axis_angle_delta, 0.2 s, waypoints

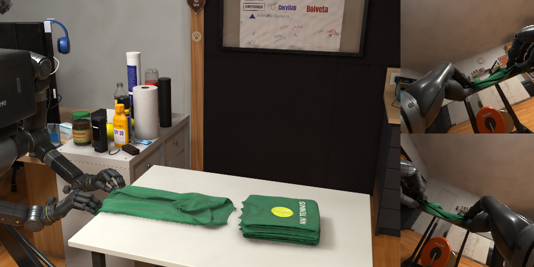R 412 -34 802, 90 34 -29, 31 0 95, 0, tips 15 38 126, 20 52 126, 5 53 126, -13 47 121, -28 48 109. L 412 100 801, 89 -35 -29, -31 0 -95, 1, tips 15 -36 125, 22 -51 126, 3 -52 126, -13 -48 122, -28 -49 109. Base. Camera 1183 -1232 1531, -30 90 -32, 95 32 0

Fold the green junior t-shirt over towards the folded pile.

right position: -0.1 0.0 0.1; rotation: -0.40 0.34 0.85 0.1; thumb: 0.4 3.7 -1.8; index: -0.1 -2.1 -0.9; middle: 0.0 -0.9 -0.5; ring: 0.0 0.0 0.1; little: 0.0 0.0 0.0
left position: -0.1 0.0 0.1; rotation: 0.08 1.00 -0.01 0.2; gripper: 0.0; thumb: 0.4 -3.5 -1.7; index: -0.3 2.0 -0.9; middle: 0.2 1.0 -0.5; ring: 0.0 0.1 -0.1; little: 0.0 0.0 0.0
